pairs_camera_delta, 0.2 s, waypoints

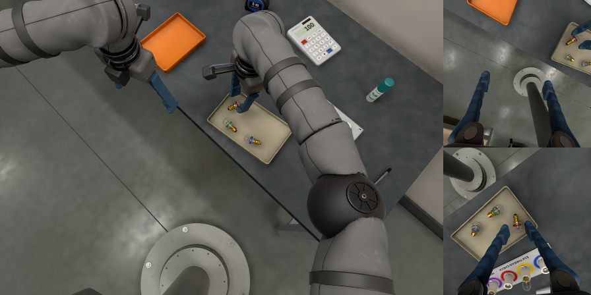R 48 -130 751, -9 31 95, -40 -88 25, 37. L -174 -126 637, 0 28 96, 89 44 -12, 124. Camera 1531, 0 -28 -96

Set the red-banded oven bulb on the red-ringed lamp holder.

R: position x=+0 y=+5 z=+17 rotation rx=+0.0 ry=+0.1 rz=+0.1
